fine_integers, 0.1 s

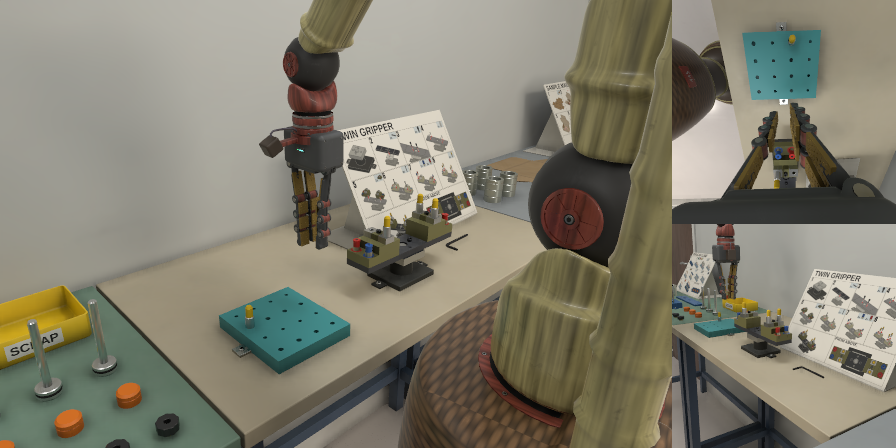R 465 -106 161, 0 -2 -100, 99 -17 0, 19. Camera -35 507 504, 55 -74 -38, -80 -60 1
46493,-10617,16057,23905,20214,-188,1943

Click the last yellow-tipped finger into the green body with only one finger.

48017,-5767,13406,23996,20199,23,1943
